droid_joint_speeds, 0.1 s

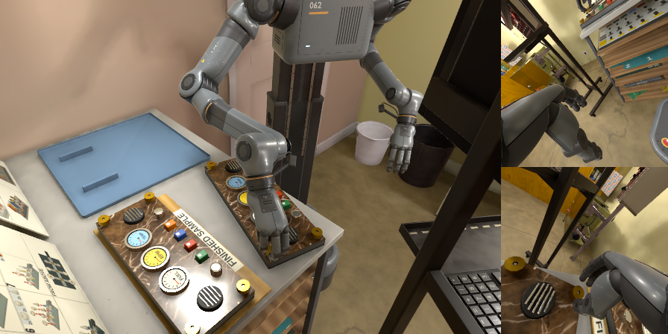R joints 12 45 -24 99 28 -57 29, 601 -315 945, 0 -1 -100, 100 4 0, 34, tips 17 21 123, 26 72 125, 6 72 125, -13 40 66. L joints -52 17 -9 132 32 -47 -37, 252 251 842, 0 0 -100, -87 50 0, 80, tips 17 2 123, 28 -94 124, 6 -95 125, -17 -96 121. Torso joints 797. Base. Camera 1065 -492 1533, -77 20 -60, 24 97 1

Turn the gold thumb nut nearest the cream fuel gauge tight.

[0.00, -0.06, -0.04, -0.07, -0.07, 0.06, 0.01, 0.67, -0.001, 0.024, 0.000, -0.005, -0.028, 0.000, 0.000, -0.019, 0.000, 0.000, 0.000, 0.000, 0.00, 0.01, 0.01, 0.00, 0.02, 0.00, 0.00, 0.16, 0.000, 0.000, 0.000, 0.000, 0.000, 0.000, 0.000, 0.000, 0.000, 0.000, 0.000, 0.000, -0.001, 0.000, 0.000, 0.00]
